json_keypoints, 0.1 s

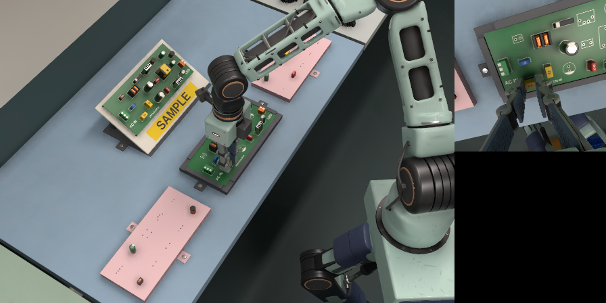R 402 -208 48, -1 0 -100, -56 -83 0, 17. Base. Camera 432 569 1158, -2 -59 -81, -100 4 0
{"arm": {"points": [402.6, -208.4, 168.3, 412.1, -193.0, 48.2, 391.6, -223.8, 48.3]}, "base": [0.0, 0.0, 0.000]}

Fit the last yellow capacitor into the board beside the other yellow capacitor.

{"arm": {"points": [402.2, -208.5, 162.3, 409.8, -196.4, 42.2, 393.5, -220.7, 42.3]}}
